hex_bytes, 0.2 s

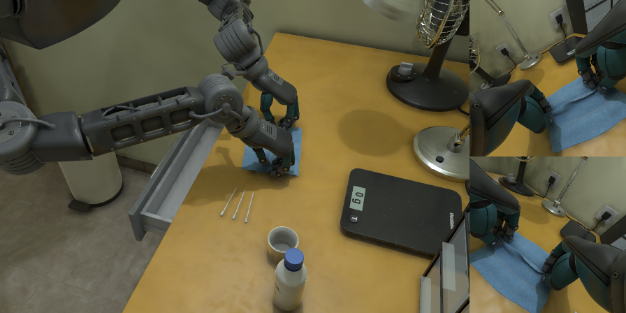R 78 647 622, 0 99 10, 99 1 -10, 5, tips 15 37 124, 21 56 124, 4 57 124, -13 53 122. L 100 647 743, 0 99 -11, -97 3 23, 1, tips 16 -41 122, 21 -56 124, 4 -58 124, -12 -56 122. Base. Camera 1561, 0 71 70, 100 0 0

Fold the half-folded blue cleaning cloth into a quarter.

7FB7FD80A7E18077FCFFF80F8507E68067DF7F38017F07FE800800800800800800800800800FFF8007ED7F980080080080081B7FF800800800800800800
